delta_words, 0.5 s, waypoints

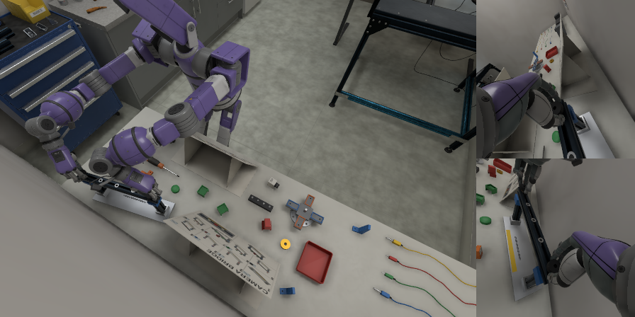R -632 854 447, 0 100 1, 46 1 -89, 24, tips 14 28 124, 24 67 126, 6 67 124, -10 40 65. L -337 854 352, 0 100 0, -98 0 22, 27, tips 16 -26 124, 24 -68 125, 6 -68 125, -10 -40 66. Base. Camera 1063, 1 85 52, 100 -1 0

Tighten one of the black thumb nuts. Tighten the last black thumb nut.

R right 1 down 1 cw 54 close 17t503517495i498489497m500494498r500500494 L right 1 down 1 away 1 cw 54 close 19t501477492i498512497m499516495r500500495
